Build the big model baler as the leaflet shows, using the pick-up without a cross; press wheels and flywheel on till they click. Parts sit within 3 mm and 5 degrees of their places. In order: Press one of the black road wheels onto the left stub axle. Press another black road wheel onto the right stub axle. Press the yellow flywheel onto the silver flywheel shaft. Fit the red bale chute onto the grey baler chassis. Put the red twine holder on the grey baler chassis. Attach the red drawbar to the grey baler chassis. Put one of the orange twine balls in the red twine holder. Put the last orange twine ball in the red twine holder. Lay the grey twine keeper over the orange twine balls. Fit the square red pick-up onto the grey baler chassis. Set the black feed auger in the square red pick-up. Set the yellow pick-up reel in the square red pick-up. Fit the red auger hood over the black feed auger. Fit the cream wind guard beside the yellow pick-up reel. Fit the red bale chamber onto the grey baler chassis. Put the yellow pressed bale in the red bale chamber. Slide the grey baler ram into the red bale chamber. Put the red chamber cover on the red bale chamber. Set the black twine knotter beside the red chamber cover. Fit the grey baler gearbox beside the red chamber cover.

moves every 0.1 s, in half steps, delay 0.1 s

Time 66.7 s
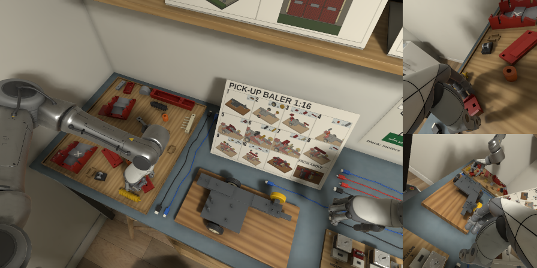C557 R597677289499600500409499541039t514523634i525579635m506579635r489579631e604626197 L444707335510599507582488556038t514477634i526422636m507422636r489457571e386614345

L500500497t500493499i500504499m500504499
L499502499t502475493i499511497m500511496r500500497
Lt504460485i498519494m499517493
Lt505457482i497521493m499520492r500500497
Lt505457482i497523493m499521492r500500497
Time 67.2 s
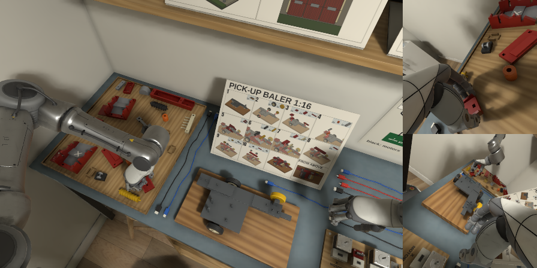C557 R598677289499600500409499541039t514523634i525579635m506579635r489579631e604626197 L444707334510599507582487556034t515474634i526424635m507424635r489456569e386614345

Lt505458483i497522493r500500497
Lt504461485i498521494m499520493r500500497
L501494499500494500500t503466488i498518495m499517494r500499497
L506480497500486500500t503470490i499516496m499514495r500499497
L514470497500474500500t502474493i499514497m500513496r500499497
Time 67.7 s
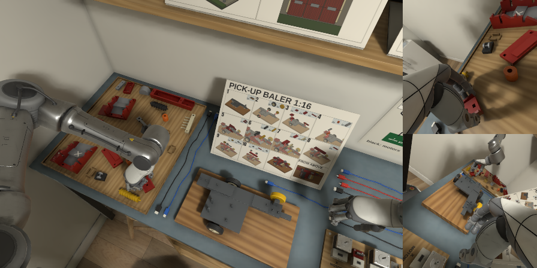C557 R597677289499600500409499541039t514523634i525579635m506579635r489579631e604626197 L444706334510599507580488559034t514474634i526424635m507424635r489456564e385614345

L524464496500456500500t502477493i499512497m500512496r500499497
L531466495500442500500t501479494m500511496
L537470495500432500500t501480495i498511498m499510497r500499499
L540476495500426500500t502475493i498513497m499513496r500499499e501490501
L540478495500426500500t503469491i498516496m499515495e494488500
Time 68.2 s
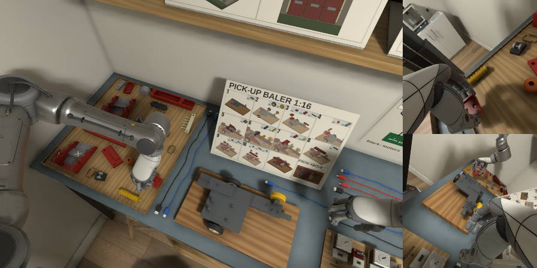C557 R597677289499600500409499541039t514523634i525579635m506579635r489579631e604626197 L453698334504599512540487591035t514475634i526424636m507424635r489454561e385610345

L538478496499426499500t503468490e496490499
L540480497499426499500t503468490m499515494
L540480497500424497500t503469490
L540480495500424497500t503470490
L540480495500426497500t503470491
